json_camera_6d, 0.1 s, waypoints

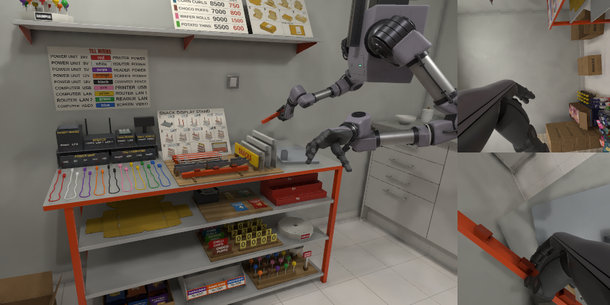R 315 -242 1866, -63 3 77, 36 90 26, 13, tips 15 30 124, 21 59 125, 5 58 125, -12 43 56, -28 40 51. L 293 32 874, -18 73 -66, 97 24 1, 96, tips 15 12 123, 26 -105 124, 5 -106 125, -16 -106 122, -40 -102 103. Base. Camera 555, 2 -96 -29
{"right": {"position": [0.315, -0.242, 1.866], "rotation": [0.685, -0.442, 0.579, 0.358, 0.897, 0.261], "gripper": 0.013, "thumb": [0.015, 0.030, 0.124], "index": [0.021, 0.059, 0.125], "middle": [0.005, 0.058, 0.125], "ring": [-0.012, 0.043, 0.056], "little": [-0.028, 0.040, 0.051]}, "left": {"position": [0.293, 0.032, 0.874], "rotation": [-0.166, 0.635, 0.755, 0.970, 0.243, 0.008], "gripper": 0.096, "thumb": [0.015, 0.012, 0.123], "index": [0.026, -0.105, 0.124], "middle": [0.005, -0.106, 0.125], "ring": [-0.016, -0.106, 0.122], "little": [-0.040, -0.102, 0.103]}, "base": [0.000, 0.000, 0.000]}

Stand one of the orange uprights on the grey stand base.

{"right": {"position": [0.321, -0.255, 1.879], "rotation": [0.524, -0.668, 0.528, 0.342, 0.733, 0.588], "gripper": 0.000, "thumb": [0.021, 0.072, 0.102], "index": [0.019, 0.034, 0.113], "middle": [0.005, 0.037, 0.114], "ring": [-0.012, 0.042, 0.056], "little": [-0.027, 0.039, 0.051]}, "left": {"position": [0.293, 0.032, 0.874], "rotation": [-0.164, 0.630, 0.759, 0.970, 0.243, 0.007], "gripper": 0.096, "thumb": [0.015, 0.012, 0.123], "index": [0.026, -0.105, 0.124], "middle": [0.005, -0.106, 0.125], "ring": [-0.016, -0.106, 0.122], "little": [-0.040, -0.102, 0.103]}, "base": [0.000, 0.000, 0.000]}
